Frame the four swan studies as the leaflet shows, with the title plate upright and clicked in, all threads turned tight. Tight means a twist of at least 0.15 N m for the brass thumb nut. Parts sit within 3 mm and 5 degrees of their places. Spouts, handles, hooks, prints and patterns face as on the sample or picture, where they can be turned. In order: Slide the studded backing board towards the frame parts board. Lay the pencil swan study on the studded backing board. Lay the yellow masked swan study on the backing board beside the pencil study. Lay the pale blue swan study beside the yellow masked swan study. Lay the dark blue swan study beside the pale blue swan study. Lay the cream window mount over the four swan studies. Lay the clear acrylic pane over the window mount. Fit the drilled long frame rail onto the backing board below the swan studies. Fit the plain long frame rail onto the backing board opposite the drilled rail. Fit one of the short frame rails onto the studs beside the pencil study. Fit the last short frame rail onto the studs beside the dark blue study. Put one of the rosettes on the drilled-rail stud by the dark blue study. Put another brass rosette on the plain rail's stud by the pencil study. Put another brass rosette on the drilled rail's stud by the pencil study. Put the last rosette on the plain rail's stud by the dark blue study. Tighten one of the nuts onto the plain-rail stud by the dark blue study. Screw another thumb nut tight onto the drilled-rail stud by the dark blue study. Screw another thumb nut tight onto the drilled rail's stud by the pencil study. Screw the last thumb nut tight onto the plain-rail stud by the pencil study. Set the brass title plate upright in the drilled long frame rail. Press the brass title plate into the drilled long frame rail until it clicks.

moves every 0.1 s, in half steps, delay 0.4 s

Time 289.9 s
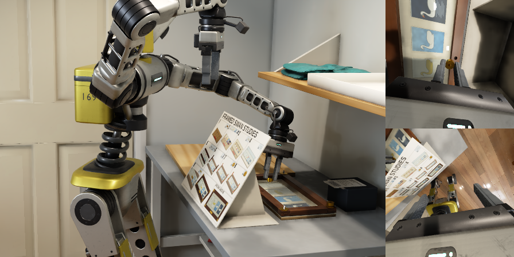C511 R512544623500600500477500403110e467502568 L567634698481594470403477489021e532564771

L506502402522500487500
L505502419523500482500
L504502438522500481500
L503500460516500485500
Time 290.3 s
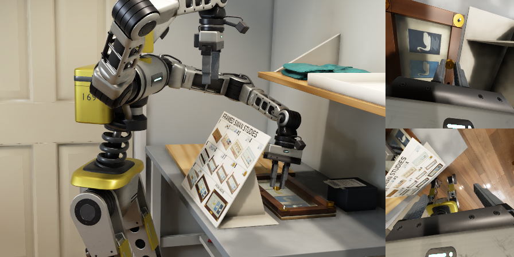C511 R512544623500600500477500403110e467502568 L569634676485597480403481485021e542565750

L501500478510500490500
hold
L500500500501500498500
hold
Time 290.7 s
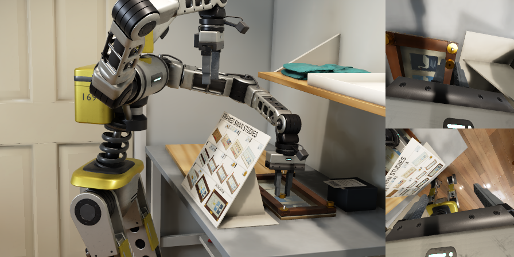C511 R512544623500600500477500403110e467502568 L570635659497600496401496484021e545563728

hold
hold
hold
hold
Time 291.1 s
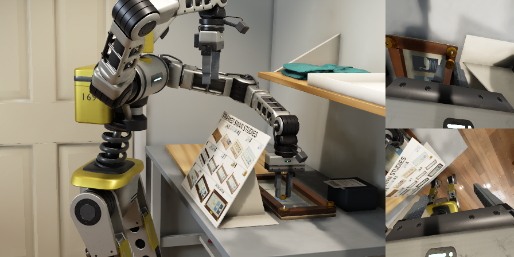C511 R512544623500600500477500403110e467502568 L571635658500600500401500483021e545562723

hold
L502502484
L504506471
L502510474
L501514486
L501514496
L501512498
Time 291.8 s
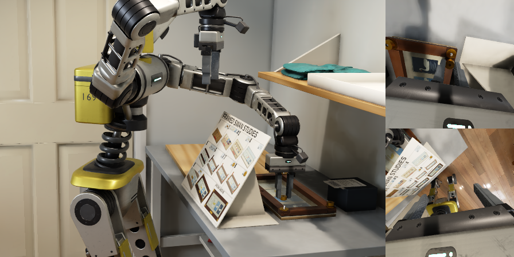C511 R512544623500600500477500403110e467502568 L571635656500600499401500483021e545562722

L500512500
L500512500
L500508500
hold
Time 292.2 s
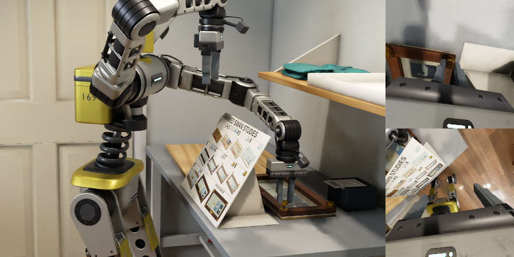C511 R512544623500600500477500403110e467502568 L571638653500600500401500483021e544564717

L500502497502500501500
hold
hold
L498502499498536499500
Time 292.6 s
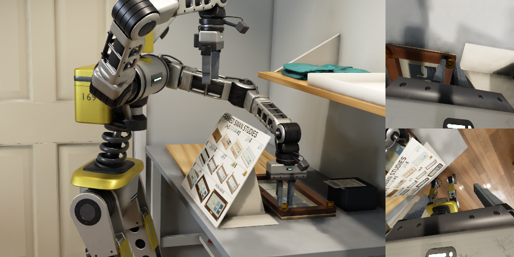C511 R512544623500600500477500403110e467502568 L571640653500600500401500483020e544565717

L498502499498572499500
L498502499499584502500
L498502499500586500500
L498502499500586500500
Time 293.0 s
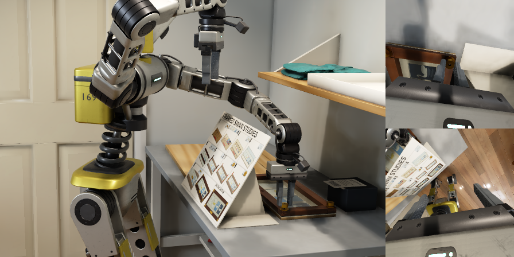C511 R512544623500600500477500403110e467502568 L571640653500600501401500486020e544565716

L498502499500586500500
L498502499500586500500
L498502499502580501500
L498502499500550500500
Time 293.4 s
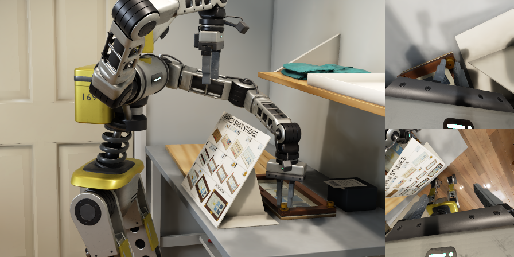C511 R512544623500600500477500403110e467502568 L571640653501600500412500547020e544565717

L498502499500512500511
L498502499499460502500
L498502499499416502500
L502502501500398500500
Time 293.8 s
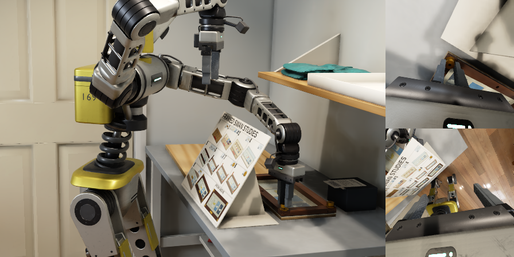C511 R512544623500600500477500403110e467502568 L571640653500600500452500588020e544564716

L502502501502396501500
L500500500500394500500
L500500500500394500500
L500500500500396500500
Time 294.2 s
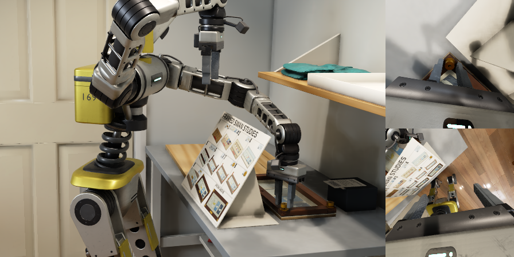C511 R512544623500600500477500403110e467502568 L571640653500600500423500564031e544565716

L500500500500396500500
L500500500500394500500
L500502503500394500500
L500502500500394500500
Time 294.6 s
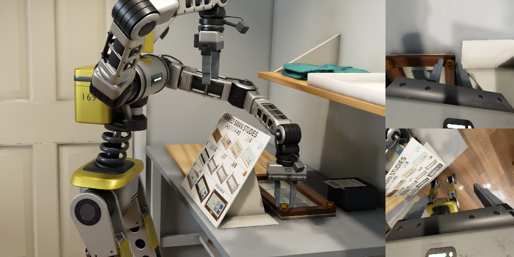C511 R512544623500600500477500403110e467502568 L571640653500600500400500491031e544565716

L500500500500396500500e500496500
L500500500500396500500
L500500500500394500500
L500502500500394500500
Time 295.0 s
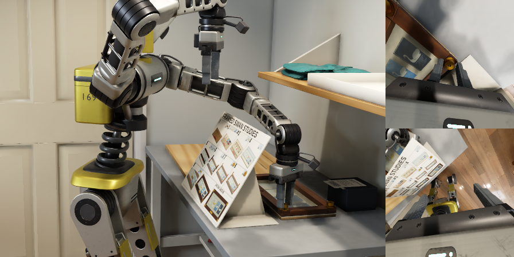C511 R512544623500600500477500403110e467502568 L571641653500600500436500423031e543566717

L500500500500402500500
L500500500500438500500
hold
hold
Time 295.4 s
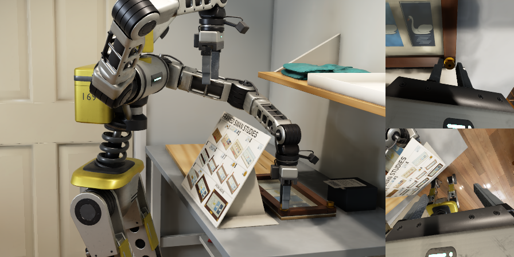C511 R512544623500600500477500403110e467502568 L571641653500600500509500400031e543566717

hold
L500500500500544500480
L500500500500588500500
L500500500500604500500
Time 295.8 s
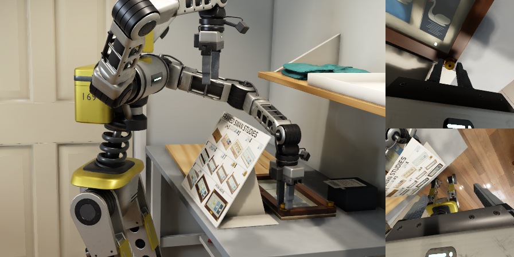C511 R512544623500600500477500403110e467502568 L571641653500600500545500410031e543567717

L500500500500604500500
L500500500500604500500
L500500500500606500500
L500500500500606500500
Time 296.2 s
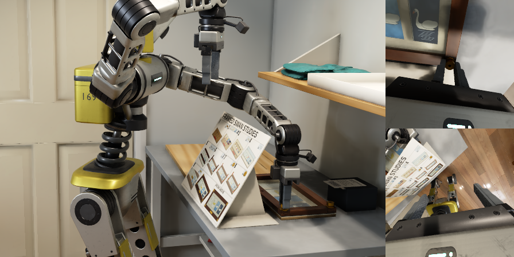C511 R512544623500600500477500403110e467502568 L571641653500600500505500400021e543567717

L500500500500606500500
L500500500500606500500
L500500500500604500500
L500500500500604500500
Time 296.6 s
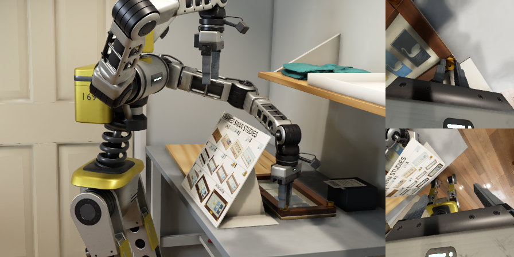C511 R512544623500600500477500403110e467502568 L571641653500600500433500426021e543566716

L500500500500606500500
L500500500500606500500
L500500500500606500500
L500500500500604500500
